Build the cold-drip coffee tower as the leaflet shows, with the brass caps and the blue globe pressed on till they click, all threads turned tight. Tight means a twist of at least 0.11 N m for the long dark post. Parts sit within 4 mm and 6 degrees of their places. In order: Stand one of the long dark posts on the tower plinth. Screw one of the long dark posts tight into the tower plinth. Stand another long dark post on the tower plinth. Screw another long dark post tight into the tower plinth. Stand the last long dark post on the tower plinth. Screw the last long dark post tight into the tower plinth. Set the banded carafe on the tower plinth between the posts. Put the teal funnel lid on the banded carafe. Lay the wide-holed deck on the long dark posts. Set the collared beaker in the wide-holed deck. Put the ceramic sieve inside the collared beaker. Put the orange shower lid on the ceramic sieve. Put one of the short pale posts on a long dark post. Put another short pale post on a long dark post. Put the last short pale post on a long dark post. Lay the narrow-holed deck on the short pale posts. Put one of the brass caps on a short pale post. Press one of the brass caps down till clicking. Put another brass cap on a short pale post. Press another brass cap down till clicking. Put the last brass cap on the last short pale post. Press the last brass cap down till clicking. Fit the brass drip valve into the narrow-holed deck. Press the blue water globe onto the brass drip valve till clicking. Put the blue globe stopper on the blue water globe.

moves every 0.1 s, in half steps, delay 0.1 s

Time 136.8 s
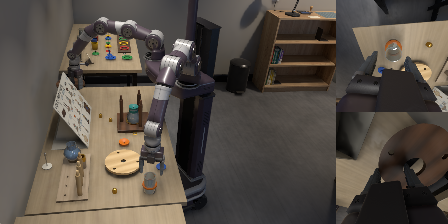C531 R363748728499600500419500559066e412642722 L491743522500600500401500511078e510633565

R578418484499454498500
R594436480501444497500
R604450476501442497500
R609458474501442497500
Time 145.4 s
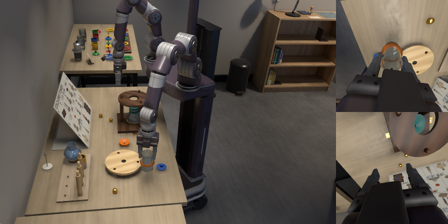C531 R437716689500600500503500400078e456592698 L485738547500600499401500513055e505621579

L482450604
L483452606502502499500
L482454606
L482456606503502501500
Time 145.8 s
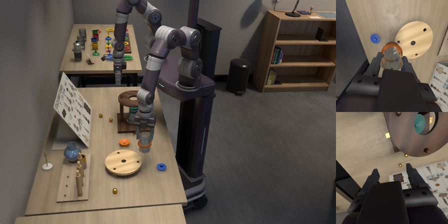C531 R437716689500600500503500400078e456592698 L481729567500600499401500514055e503609594

L483456606503504501500
R503498501 L482456606
L482458606
L482460606503502501500
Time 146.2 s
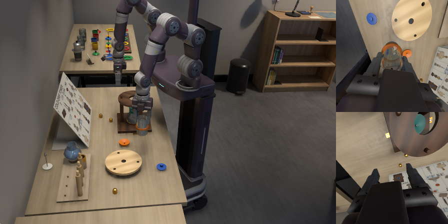C531 R437716689500600500503500400078e456592698 L476718593500600499401500516055e505600610

Re501500502 L480462607e506470556
Re502500503 L482464606503502501500e498470549
L480466607502502499500
L480468607
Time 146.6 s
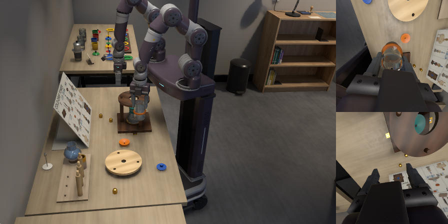C531 R438716690500600500503500400078e457592698 L472710616500600499401500517055e507593623

L479468610503502501500
L480468607
L481470605503502501500
L480474600
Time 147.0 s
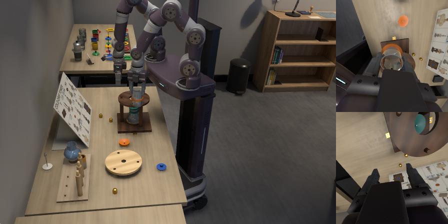C531 R437716690500600500503500400078e457592698 L467704640500600499402500518055e508591633

L484480582503502501500
L490486556
L496490530
hold
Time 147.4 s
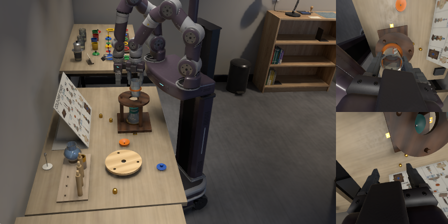C531 R437716690500600500503500400078e457592698 L464700657500600499402500520055e507591640

L500498500
hold
hold
hold
hold
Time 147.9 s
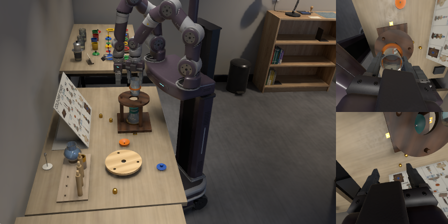C531 R437716690500600499503500400078e457592698 L463699658500600500402500520055e507591640

L503498498
hold
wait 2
B500501497
B501504489
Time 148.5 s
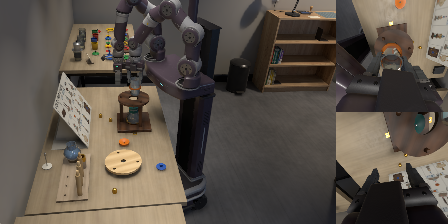C531 R437716690500600499503500400078e457592698 L464699658500600500402500520055e507591640

B502508477
B504513465
B505517454
B506520444
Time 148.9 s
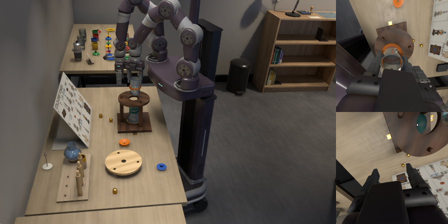C531 R440716693500600499495499400078e459592699 L463699659500600500404500528055e506591638

L501500497 B507523436
B509525430
B509526427
B509527424
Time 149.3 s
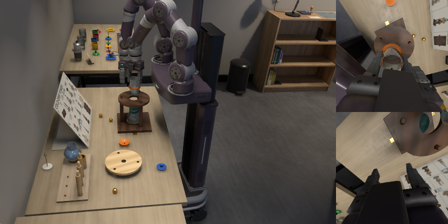C531 R446716699499600500475499403078e466592701 L463700661500600500411500546055e500591632

B509527424
B509526426
B508525429
L500498500 B507523434
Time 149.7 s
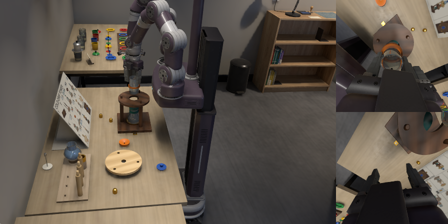C531 R454716703499600500456499410078e474592702 L462700663500600500422500563055e492591627

B506520443
B506517453
B504514463
B503510474
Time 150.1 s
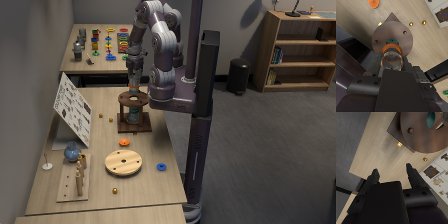C531 R461716706499600500441499419078e481592701 L462699665500600500435500576055e485591625

B501505486
hold
hold
hold
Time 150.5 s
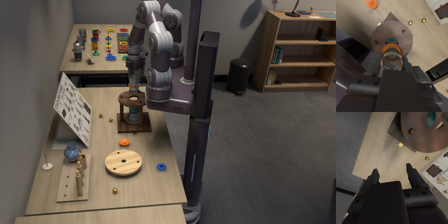C531 R463716707499600500437500422078e483592700 L462699666500600500439500579055e483591624

hold
hold
R512498516500512500500 L498508497
R524496539500524500500 L495520496500498500500
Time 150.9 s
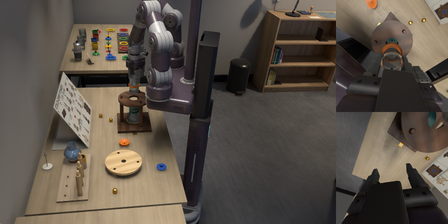C531 R463716707499600500436500423078e483592701 L462700666500600500439500579055e483591624

R531496556500532500500 L496522497
R534496561500534500500 L497516499
R529494552502530499500 L499508498
R520496537502522499500
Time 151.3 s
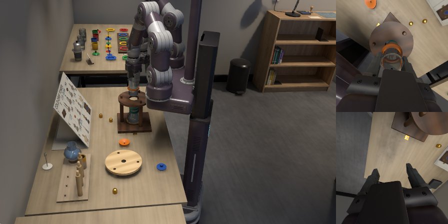C531 R470715719499600499420499440078e487591707 L461704666500600500438500578055e481593626

R512498518
hold
hold
hold
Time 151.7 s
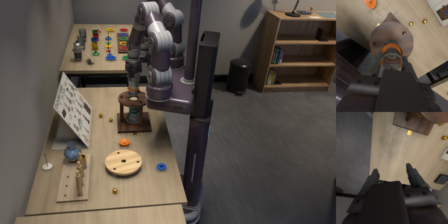C531 R472715723499600500416499445078e489591710 L461704666500600500438500578055e481593626

hold
R501498497
R500496496
hold
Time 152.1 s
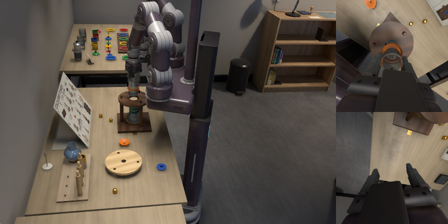C531 R472715723499600500416499445078e489591710 L461704666500600500438500578055e481593626

hold
hold
L503502498502500499500
L506508499
L505516497
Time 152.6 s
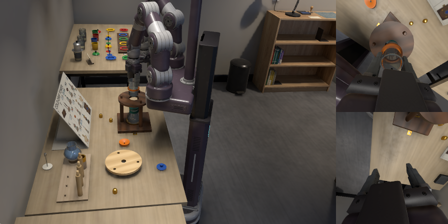C531 R472715723499600500416499445078e489591710 L462705666500600500438500579055e481593627

L503520498
L502520499
L501520497
L501526497
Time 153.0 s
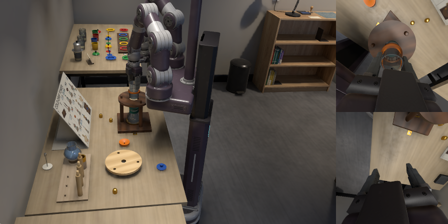C531 R472715723499600500416499445078e489591710 L462710666500600500438500578055e480595629

L502532499
L503532496
L501528497
L501522497
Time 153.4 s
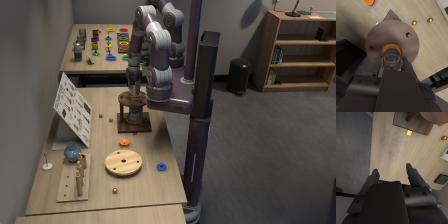C531 R472715723499600500416499445078e489591710 L462716666500600500438500578055e478599633

L501516497
hold
L502500499
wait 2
L501500497502500499517
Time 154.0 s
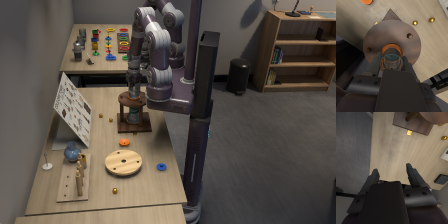C531 R472715723499600500416499445078e489591710 L462720666500600501438500578055e477601635

hold
L501500497500500500500
hold
L502496499
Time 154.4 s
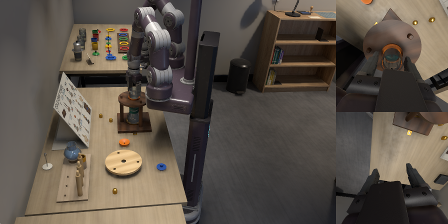C531 R472715723499600500416499445078e489591710 L462720666500600501438500578072e477601635

L502476499
L498456497
L489448481500502500500
L479452462498506501500
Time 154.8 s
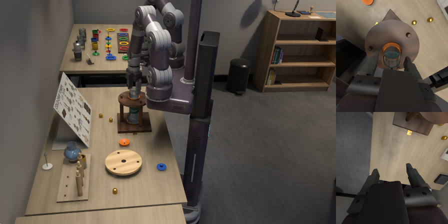C531 R471715723500600500416499445078e489591710 L462716666500600501438499578072e478598632

L462480436498508501500
L445512414497510502500
L437526404497512504500
L436528403497512504500
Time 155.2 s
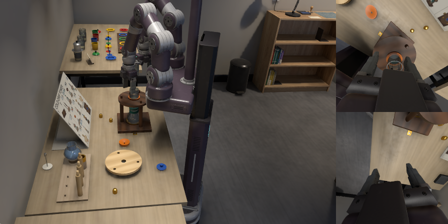C531 R472715723499600500416499445078e489591710 L454710653500600500443499582072e476594623

L436528405497512504500
L434530406496512505500
L430528408496510505500
L429528409496510505464
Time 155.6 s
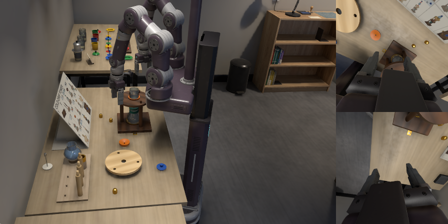C531 R472715723499600500416499445078e489591710 L441716635498600500449499586072e466597616

L427528410496512505500
L426528413497512504500
L422528413497512504500
L422528413497512506500
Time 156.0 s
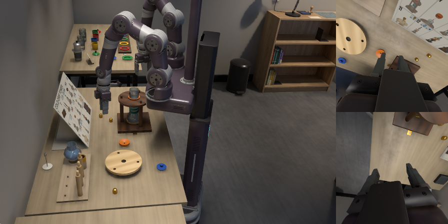C531 R471715723499600500416499445078e489591710 L425722616496600499457499590036e454602607

L421528416497512506500
L419528417496512505500
L417528418496512505500
L415528422497510506500
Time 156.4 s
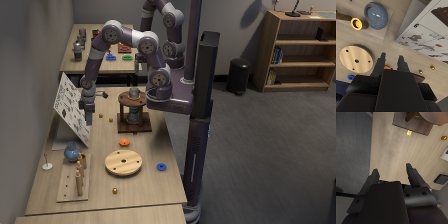C531 R471715723499600500416499445078e489591710 L408729598493600498465499594036e442611596

L414528424498510505500
L413528423498512505500
L412528425498512505500
L411528426496512505500
